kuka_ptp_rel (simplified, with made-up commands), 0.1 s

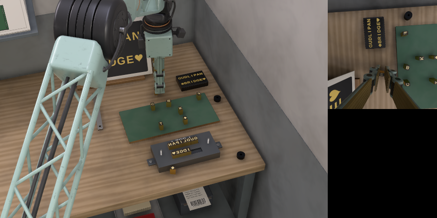R joints -21 55 64 0 61 69, 954 352 38, 0 0 -100, -74 -67 0, 15. Torso joints 17. Base. Camera 30 -366 1077, 57 43 -70, 59 -81 -1

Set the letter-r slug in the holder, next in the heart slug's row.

PTP_REL {A1 0.00, A2 -0.30, A3 -0.15, A4 0.00, A5 0.43, A6 0.00}
GRIP(0.0)
